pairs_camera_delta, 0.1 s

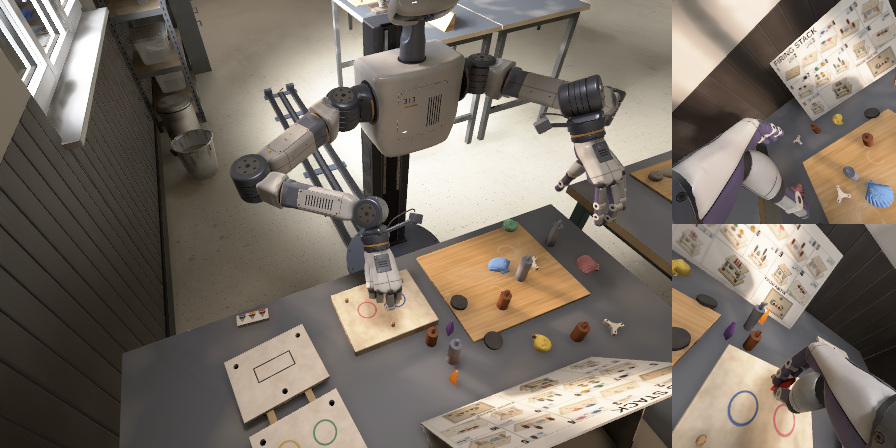R 129 183 928, 9 75 66, 17 64 -75, 0, tips 15 39 124, 24 52 126, 6 55 125, -10 43 56, -22 42 51. L 529 -46 842, 8 70 71, -35 -65 68, 96, tips 15 12 123, 21 -106 124, 4 -106 125, -13 -107 122, -28 -104 102. Base. Camera 878, -8 -70 -71

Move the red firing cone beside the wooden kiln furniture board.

R: position x=+47 y=-28 z=+25 rotation rx=+0.2 ry=-0.1 rz=-0.1 thumb thumb_x=+2 thumb_y=+12 thumb_z=-4 index index_x=-2 index_y=-6 index_z=-2 middle middle_x=+0 middle_y=-5 middle_z=-3 ring ring_x=+0 ring_y=+1 ring_z=+0 little little_x=+0 little_y=+0 little_z=+0 | L: position x=+0 y=+0 z=+0
